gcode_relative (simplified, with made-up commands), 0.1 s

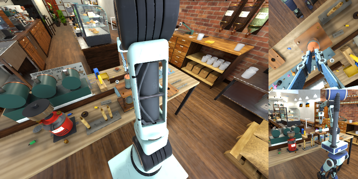R 477 -151 394, 0 0 -100, 40 92 0, 12. Base. Head -32 45. Camera -11 92 723, 60 -37 -71, -52 -85 0

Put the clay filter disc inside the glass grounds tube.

G91 G1 X-0.3 Y0.3 Z-2.1 A0.0 B0.0 C0.0 S0.0
